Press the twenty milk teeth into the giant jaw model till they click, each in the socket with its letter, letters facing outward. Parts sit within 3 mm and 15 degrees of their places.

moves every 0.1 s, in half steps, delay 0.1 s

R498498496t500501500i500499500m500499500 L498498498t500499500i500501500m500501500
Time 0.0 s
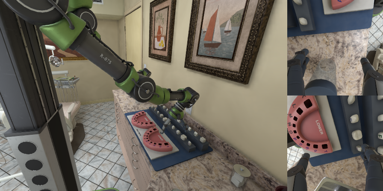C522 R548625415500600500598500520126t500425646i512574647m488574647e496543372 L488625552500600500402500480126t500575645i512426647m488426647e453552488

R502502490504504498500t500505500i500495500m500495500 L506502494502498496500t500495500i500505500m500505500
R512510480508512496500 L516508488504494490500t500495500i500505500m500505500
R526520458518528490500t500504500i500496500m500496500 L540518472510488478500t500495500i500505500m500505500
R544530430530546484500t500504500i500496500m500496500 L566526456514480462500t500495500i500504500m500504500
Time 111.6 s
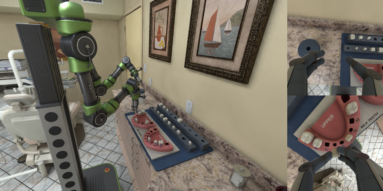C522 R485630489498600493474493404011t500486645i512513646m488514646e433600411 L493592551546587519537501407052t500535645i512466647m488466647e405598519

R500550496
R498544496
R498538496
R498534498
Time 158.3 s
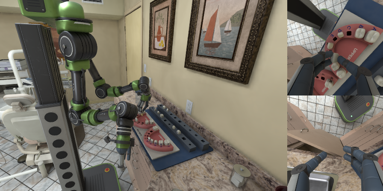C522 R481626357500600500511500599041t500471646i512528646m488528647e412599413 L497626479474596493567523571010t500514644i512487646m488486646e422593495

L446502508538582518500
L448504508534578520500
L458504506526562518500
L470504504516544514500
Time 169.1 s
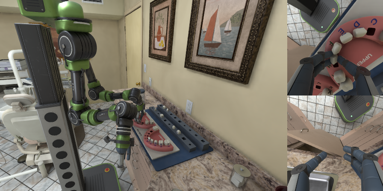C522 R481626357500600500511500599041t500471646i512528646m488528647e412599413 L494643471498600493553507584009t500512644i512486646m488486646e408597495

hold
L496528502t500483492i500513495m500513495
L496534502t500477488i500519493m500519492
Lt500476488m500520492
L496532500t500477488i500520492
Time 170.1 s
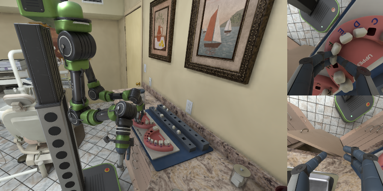C522 R481626357500600500511500599041t500471646i512528646m488528647e412599413 L494644471498600492553508584008t500511643i512486645m488485646e408597495

L496496500t500502500i500498500m500498500
L496484500t500502500i500497500m500497500
L500468502t500503500i500496500m500496500
L512452514500504498500t500515501i500486501m500487500
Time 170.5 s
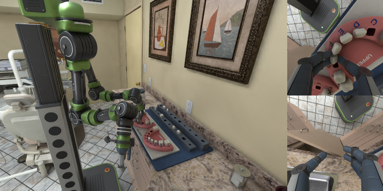C522 R481626357500600500511500599041t500471646i512528646m488528647e412599413 L494642471497600493553508584015t500514644i512483645m488483646e408597495

L528444530498508496500t500517501i500487501
L552448556496514496500t500513501i500491501
L574456576496518494500
L590466592496522494500
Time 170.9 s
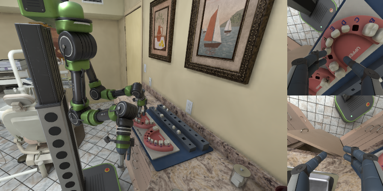C522 R481626357500600500511500599041t500471646i512528646m488528647e412599413 L499634476498600492558508581042t500530645i512471646m488471646e411597496

L596474598496524492500
L596480602496524492500
L596484602496524492500
L598488602494524492500
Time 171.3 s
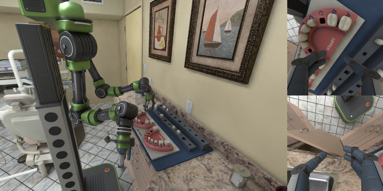C522 R481626357500600500511500599041t500471646i512528646m488528647e412599413 L516630492500599489569508572044t500531645i512470647m488470646e419594499

L598490602494524492500
L598494602494524492500
L598496600494524492500
L596498598494524492500
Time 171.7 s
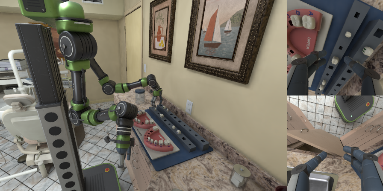C522 R481626357500600500511500599041t500471646i512528646m488528647e412599413 L533628510502599485578508561044t500531645i512470647m488470646e431589505

L588500590494522494500
L568502570496518494500
L544504546496512496500
L522504524
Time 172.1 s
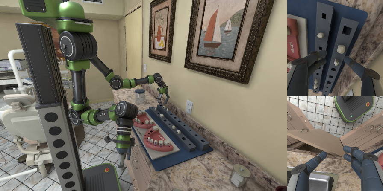C522 R481626357500600500511500599041t500471646i512528646m488528647e412599413 L547629524502598482586508551044t500531645i512470647m488470646e444580513

L508502510500502498500
hold
L498498500
hold
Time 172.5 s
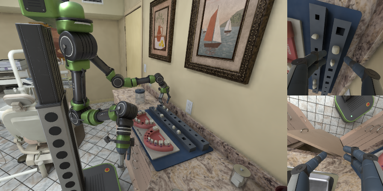C522 R481626357500600500511500599041t500471646i512528646m488528647e412599413 L549629526503598481587507550044t500531645i512470647m488470646e447577515

hold
L498510500500502500500t500496500i500505500m500504500
L498522500
L498536500t500496501i500505500m500504501
L498544500500502500500t500496501i500505500m500504501
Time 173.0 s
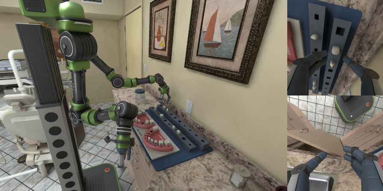C522 R481626357500600500511500599041t500471646i512528646m488528647e412599413 L549631526503598481587507549037t500528645i512474647m488473646e447577515

L496544500t500495500i500505500m500504500
L496538500t500494500i500505500m500505500
L496524500t500494500i500505500m500505500
Lt500495500i500505500m500505500
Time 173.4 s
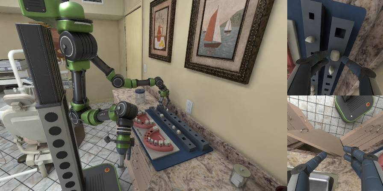C522 R481626357500600500511500599041t500471646i512528646m488528647e412599413 L549638526502598481587507548028t500523646i512479647m488477647e447577515

L498502500t500494500i500505500m500505500
Lt500497500i500502500m500505500
Lm500501500
Lt500489495i500509497m500508497
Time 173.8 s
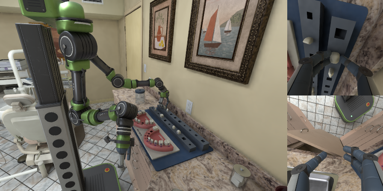C522 R481626357500600500511500599041t500471646i512528646m488528647e412599413 L549640526502598481587507548019t500518646i512482647m488482647e447577515

Lt500480490i500516494m500515494
L498496500t500474486i500521491m500521491
L498484500
L496468498t500477488i500522490
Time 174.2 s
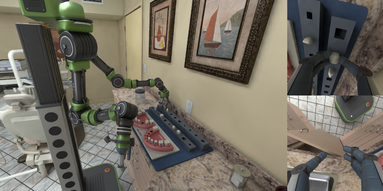C522 R481626357500600500511500599041t500471646i512528646m488528647e412599413 L549640526502598481587507548016t500515644i512483647m488482647e447577515

L492450494500498498500t500477489
L482442482500494500500
L462444458500482500500
L438452434500472500500
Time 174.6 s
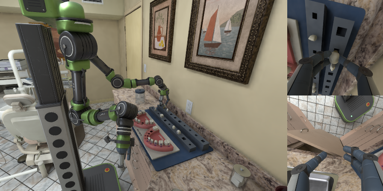C522 R481626357500600500511500599041t500471646i512528646m488528647e412599413 L548632524503598482586507550016t500515644i512483647m488482647e444580513

L420466410500462500500
L408474400500458500500
L404484394500456500500
L402490392500454500500
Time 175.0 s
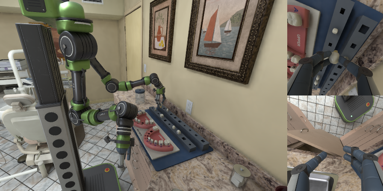C522 R481626357500600500511500599041t500471646i512528646m488528647e412599413 L535626509507598483574506567016t500515644i512483647m488482647e431588505

L404496392500454502500
L404500392498454502500
L404502392498454502500
L404506392500456502500
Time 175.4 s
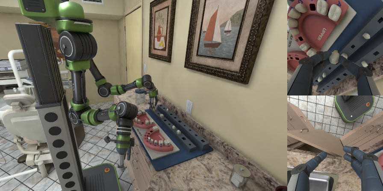C522 R481626357500600500511500599041t500471646i512528646m488528647e412599413 L521625493511598485556506582016t500515644i512483647m488482647e423593500

L406508394500456502500
L410510400500458500500
L428510420500466500500t500478489m500522490
L450510444500478500500
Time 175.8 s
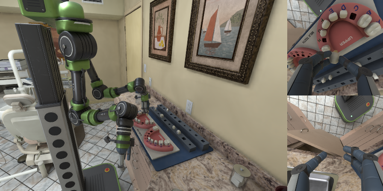C522 R481626357500600500511500599041t500471646i512528646m488528647e412599413 L504627474515598489531506595016t500515644i512483647m488482647e413596494

L472508470500488502500
hold
L494500498498498502500
hold
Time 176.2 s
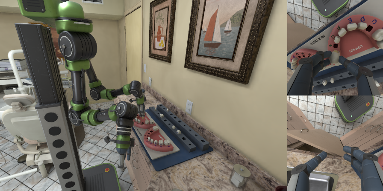C522 R481626357500600500511500599041t500471646i512528646m488528647e412599413 L500628468516598490523506597016t500516644i512483646m488483646e412596493

hold
L496498500
hold
hold
L496500500
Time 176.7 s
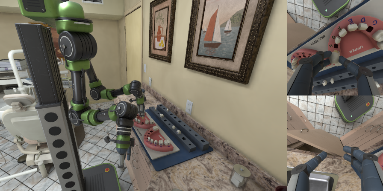C522 R481626357500600500511500599041t500471646i512528646m488528647e412599413 L500628468515598489523507597016t500516644i512483646m488483646e412596493

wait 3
L498512502498500502500
L500528502494498504500
L500542502492496506500
L500550502492496506500
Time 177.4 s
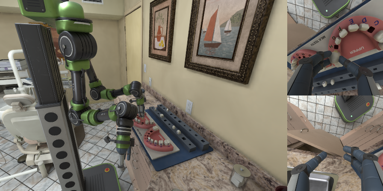C522 R481626357500600500511500599041t500471646i512528646m488528647e412599413 L500630468514598488523508597016t500516644i512483646m488483646e412596493

L498548502
L498544502
L498538502t500478490i500522490
L498534502
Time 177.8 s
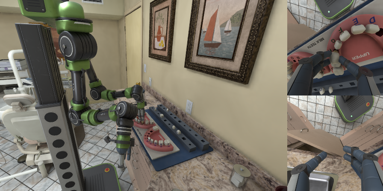C522 R481626357500600500511500599041t500471646i512528646m488528647e412599413 L500639468512598485521512597016t500516644i512483646m488483646e412596494

L498532502
L498528500
L498528500
L498532502
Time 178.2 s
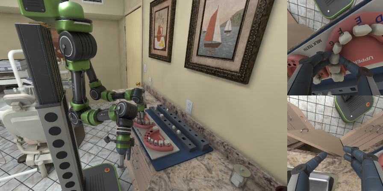C522 R481626357500600500511500599041t500471646i512528646m488528647e412599413 L500643468512598485521512597016t500516644i512483646m488483646e411596494

L498532502t500476488i500520492m500520492
hold
hold
hold
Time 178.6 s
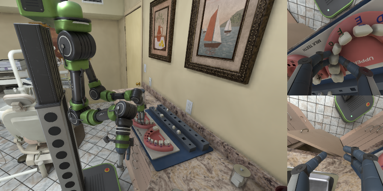C522 R481626357500600500511500599041t500471646i512528646m488528647e412599413 L500643468513598485521512597015t500514643i512482646m488482646e411596494

L496516500t500488496i500511497m500511497
L496506500t500501500i500501500m500501500
L498500500t500502500i500499500m500499500
L498496500t500502500i500498500m500498500
L498484500t500503500i500497500m500497500
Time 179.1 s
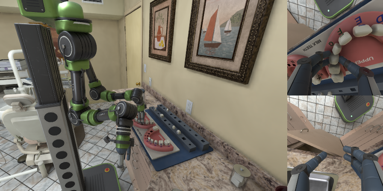C522 R481627357500600500511500599041t500471646i512528646m488528647e412599413 L500643468512598485521513597019t500516643i512481646m488480646e411596494

L498468502t500507501i500494500m500494500
L506450516500496500500t500509501i500494500
L514440534500490502500t500507502i500496501m500497501
L532444566502480504500
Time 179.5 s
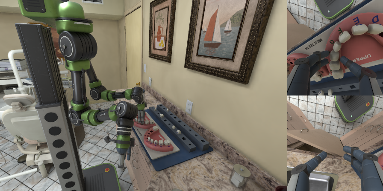C522 R481626357500600500511500599041t500471646i512528646m488528647e412599413 L501638469512598485520512597032t500524644i512475646m488475646e413596494

L546454592504472506500
L556466612504466508500t500501500
L558476618504464510500
L560484622504462510500
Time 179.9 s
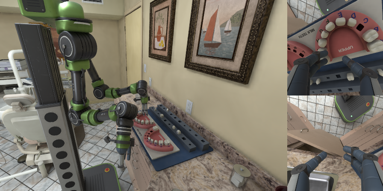C522 R481626357500600500511500599041t500471646i512528646m488528647e412599413 L507631482511599488506512599036t500527645i512474647m488474647e419594496

L560490622504462510500
L562496624504462510500
L560502622504462510500
L558510616502464508500
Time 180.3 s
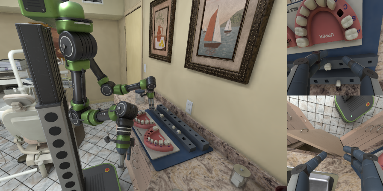C522 R481626357500600500511500599041t500471646i512528646m488528647e412599413 L518629502507599491484510598036t500527645i512474647m488474647e432588500

L550518604502468506500
L536522578502478504500
L520522548502486502500
L508514522
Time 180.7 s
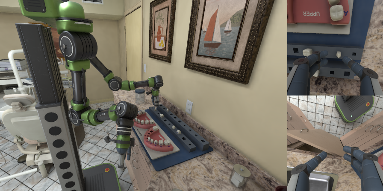C522 R481626357500600500511500599041t500471646i512528646m488528647e412599413 L527633522503600493464507593036t500527645i512474647m488474647e446579507

L502506508500498500500
hold
hold
hold
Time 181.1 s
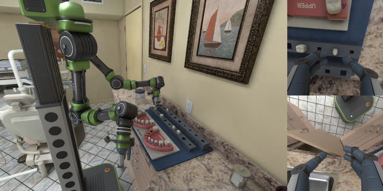C522 R481626357500600500511500599041t500471646i512528646m488528647e412599413 L528634523503600494463507593036t500527645i512474647m488474647e447578508

hold
hold
L498498500
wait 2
L500510500t500496500i500506500m500506500
L498524500
L498540500t500496501i500506500m500506500
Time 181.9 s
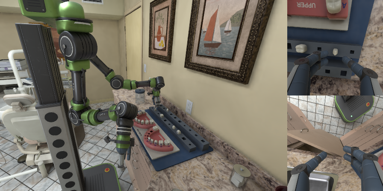C522 R481626357500600500511500599041t500471646i512528646m488528647e412599413 L528636523503600494463507593030t500524645i512478647m488478647e447578508

L498548500t500496501i500506500m500506500
L498546502t500495500i500506500m500506500
L498538502t500494500i500506500m500506500
Lt500494500i500506500m500506500
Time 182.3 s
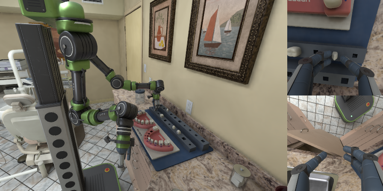C522 R481626357500600500511500599041t500471646i512528646m488528647e412599413 L529643523503600494463507593018t500519646i512484647m488485647e447577508

L496510500t500494500i500506500m500506500
Lt500494500i500506500m500506500
Li500500499m500503499
Lt500494497i500505497m500505497
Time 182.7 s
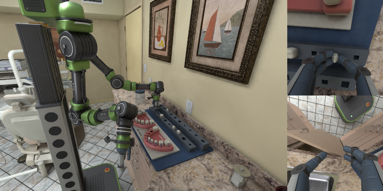C522 R481626357500600500511500599041t500471646i512528646m488528647e412599413 L529644523503600494463507593009t500515646i512488648m488489648e447577508

Lt500488494i500510496m500509496
Lt500487494i500512496m500511496
L498496500t500490496i500509497m500508497
L498484500
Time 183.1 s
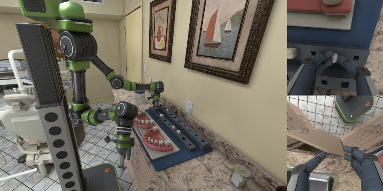C522 R481626357500600500511500599041t500471646i512528646m488528647e412599413 L528645523503600494463507593007t500513645i512488647m488490647e447577508

L498470500
L496454494500504500500
L494446482500508500500
L490448458500520500500
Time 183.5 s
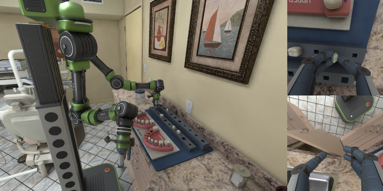C522 R481626357500600500511500599041t500471646i512528646m488528647e412599413 L528640523503600494464507593007t500513645i512488647m488490647e447578508

L486454436500532500500
L482466418500542500500
L482472410500546500500
L480480406500548500500
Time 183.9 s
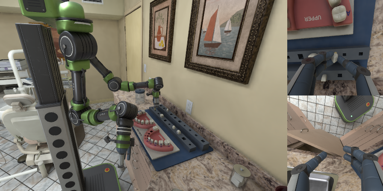C522 R481626357500600500511500599041t500471646i512528646m488528647e412599413 L527633512502600493481507598007t500513645i512488647m488490647e443581504

L480482406500548500500
L478486406500548500500
L480486406500548500500
L480490406500548500500
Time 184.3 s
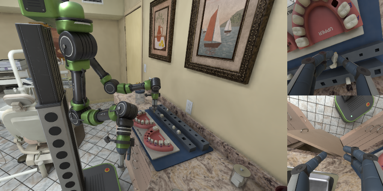C522 R481626357500600500511500599041t500471646i512528646m488528647e412599413 L523630494499600494513506599007t500513645i512488647m488490647e437584496

L480490406500548500500
L480492406498548500500
L480492406498548500500
L480494406498548500500
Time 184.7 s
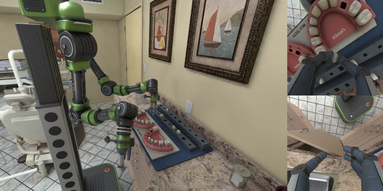C522 R481626357500600500511500599041t500471646i512528646m488528647e412599413 L521628480498600494537506593007t500513645i512488647m488490647e434586492

L480492406500548500500
L480494406500548500500
L480494406500548500500
L480496406498548500500
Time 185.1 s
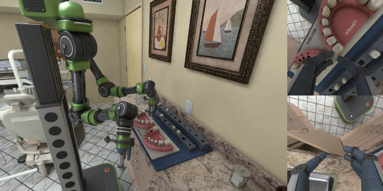C522 R481626357500600500511500599041t500471646i512528646m488528647e412599413 L517628462495600495564506577007t500513645i512488647m488490647e431586485

L480496406498548500500
L480496406498548500500
L478498406500548500500
L478498406500548500500
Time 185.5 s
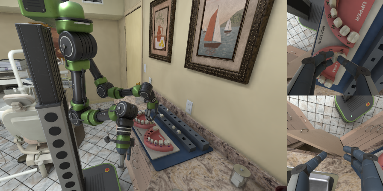C522 R481626357500600500511500599041t500471646i512528646m488528647e412599413 L515627448494600496581507559007t500513645i512488647m488490647e430586482

L478500406500548500500
L480500408498546500500
L482500414498544500500
L486502432498534500500
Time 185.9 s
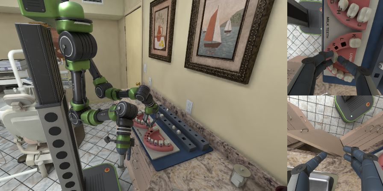C522 R481626357500600500511500599041t500471646i512528646m488528647e412599413 L512627432493600498594507534007t500513645i512488647m488490647e429584476

L488504452498524498500
L492502474498514498500
hold
hold
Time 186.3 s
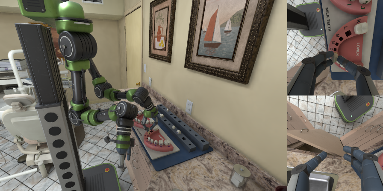C522 R481626357500600500511500599041t500471646i512528646m488528647e412599413 L510628423493600499598507521007t500513645i512488647m488490647e429583473

hold
L496510500500498502500
L496524500502494504500
L496538500504492506500
L496544500504492506500
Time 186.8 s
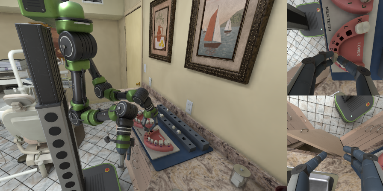C522 R481626357500600500511500599041t500471646i512528646m488528647e412599413 L510630423492600499597508522007t500513645i512488647m488490647e429582472

L496544500502494504500
L496542500
L496536500
L496532500
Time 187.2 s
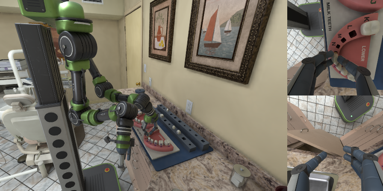C522 R481626357500600500511500599041t500471646i512528646m488528647e412599413 L510637423489599500596510525007t500513645i512488647m488490647e430582471

L496528502
L498526502
L498524502
L498524502i500510496m500509496
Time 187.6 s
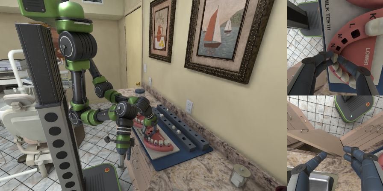C522 R481626357500600500511500599041t500471646i512528646m488528647e412599413 L510642423490599500596510525007t500513645i512488647m488490647e430582471

L496524502t500490496i500512496m500510496
Lt500488495i500512496m500511496
L496522502t500487494
hold
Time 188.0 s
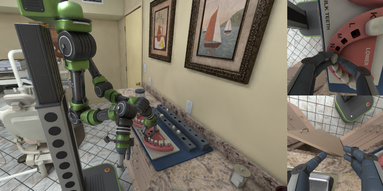C522 R481626357500600500511500599041t500471646i512528646m488528647e412599413 L510643423490600500596509525006t500512644i512488646m488490646e431581471

hold
L496528502t500481491i500518493m500517493
L496534502t500478488i500521491m500519491
Lm500520491
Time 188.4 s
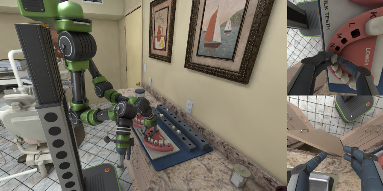C522 R481626357500600500511500599041t500471646i512528646m488528647e412599413 L510643423490600500596510525005t500511644i512488646m488490646e431581471

hold
hold
hold
L494534502
